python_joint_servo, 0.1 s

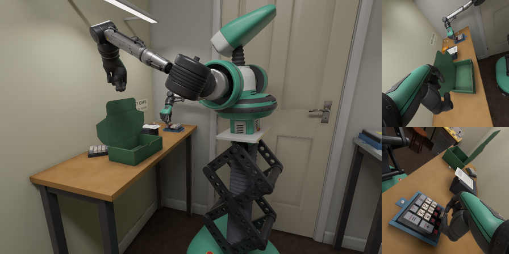R joints 71 14 -42 35 80 -94 -93, 591 -133 45, 0 0 -100, -27 96 0, 4, tips 18 32 107, 18 58 108, 7 45 63, -10 43 56, -22 41 51. L joints 82 108 -52 106 128 -86 -44, 329 438 326, 1 0 -100, -65 76 -1, 16, tips 17 -25 107, 17 -69 108, 7 -43 74, -10 -40 66, -21 -39 60. Torso joints 282. Base. Camera -319 926 392, 54 -80 -26, -83 -56 0
right.servo_j([1.231, 0.236, -0.730, 0.613, 1.396, -1.645, -1.623])
right.gripper.move(0.004)
right.move_thumb(0.018, 0.032, 0.107)
right.move_index(0.018, 0.058, 0.108)
right.move_middle(0.007, 0.045, 0.063)
right.move_ring(-0.010, 0.043, 0.056)
right.move_little(-0.022, 0.041, 0.051)
left.servo_j([1.435, 1.889, -0.913, 1.849, 2.237, -1.509, -0.760])
left.gripper.move(0.016)
left.move_thumb(0.017, -0.025, 0.107)
left.move_index(0.017, -0.069, 0.108)
left.move_middle(0.007, -0.043, 0.074)
left.move_ring(-0.010, -0.040, 0.066)
left.move_little(-0.021, -0.039, 0.060)
torso.move(0.282)
base.move(0.000, 0.000, 0.000)

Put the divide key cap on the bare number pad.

right.servo_j([1.227, 0.229, -0.731, 0.592, 1.391, -1.633, -1.640])
right.gripper.move(0.000)
right.move_thumb(0.017, 0.037, 0.104)
right.move_index(0.020, 0.051, 0.105)
right.move_ring(-0.010, 0.044, 0.056)
right.move_little(-0.021, 0.041, 0.052)
left.move_index(0.016, -0.070, 0.107)
left.move_little(-0.022, -0.040, 0.059)
